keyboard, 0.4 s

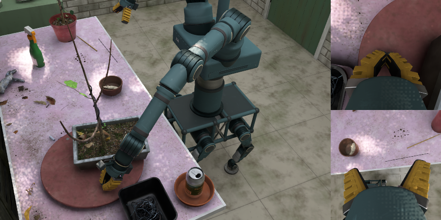R -226 834 1559, -51 82 -26, -46 0 89, 87. L -205 1040 697, -51 81 -28, -47 0 88, 0. Camera 1086, 1 69 72, 100 -1 0

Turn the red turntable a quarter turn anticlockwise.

L> d11 w7 q2
